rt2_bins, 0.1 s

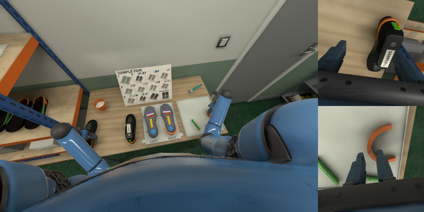R 416 -484 69, 0 0 -100, 10 -99 0, 25. L 342 402 142, 9 6 -99, -1 100 6, 94. Base. Head -10 60. Camera 96 -11 852, 49 -9 -87, -18 -98 0

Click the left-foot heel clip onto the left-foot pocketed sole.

0 128 129 120 128 126 129 188 128 128 128 128 128 128 0 128 128 128 128 128
